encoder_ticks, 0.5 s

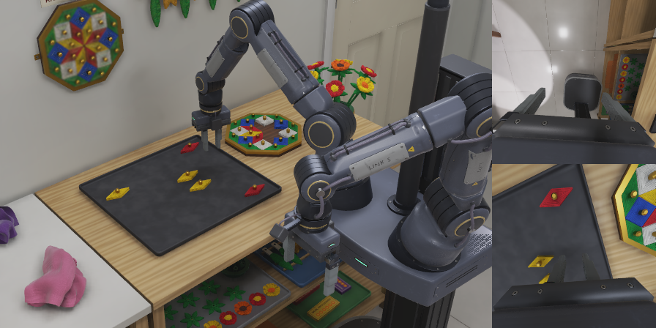R joints 64 29 -21 95 12 38 12, 142 -636 82, 1 0 -100, -98 18 -1, 31. L joints -16 20 3 102 -22 66 29, 423 140 280, 0 0 -100, 0 -100 0, 110. Torso joints 532. Base. Camera 1109 868 1189, -49 -67 -55, -81 59 0
2775,2379,1811,3124,2180,2484,2182,31,1866,2280,2078,3211,1798,2796,2380,110,532,0,0,2048

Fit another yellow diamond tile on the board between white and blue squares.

2602,2474,1750,3077,2203,2467,2500,31,1866,2279,2079,3212,1798,2796,2380,110,532,0,0,2048
